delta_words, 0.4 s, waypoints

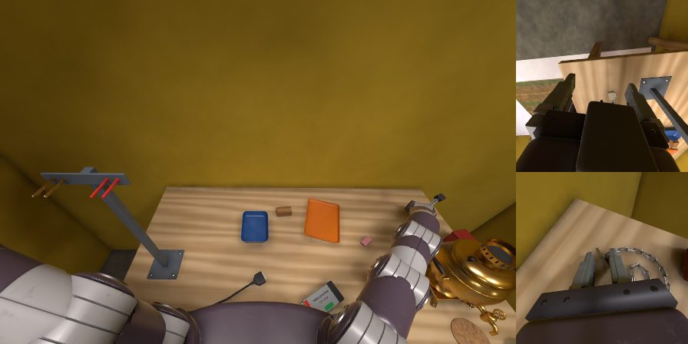R 739 761 524, 59 66 46, 62 0 -79, 28. L -496 620 108, 0 100 0, 29 0 96, 94. Base. Camera 1567, 0 70 72, 100 0 0

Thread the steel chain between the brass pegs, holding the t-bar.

R down 11 away 1 tipaway 0 L right 0 B500500500
